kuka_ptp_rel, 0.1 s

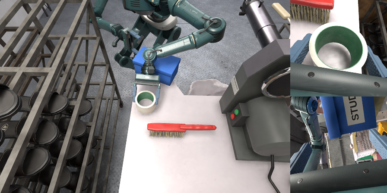R joints 40 13 -82 114 -144 13 -84, 255 226 80, 0 100 0, 1 0 -100, 110. L joints 67 89 -84 121 20 -68 -86, 462 510 63, 65 54 -53, 64 -77 0, 93. Torso joints 236. Camera 710 829 730, -33 -43 -84, -74 67 -4

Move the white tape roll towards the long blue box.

L: PTP_REL {A1 -0.09, A2 -0.10, A3 -0.05, A4 0.00, A5 -0.14, A6 -0.06, A7 0.16}
L: GRIP(83.1)
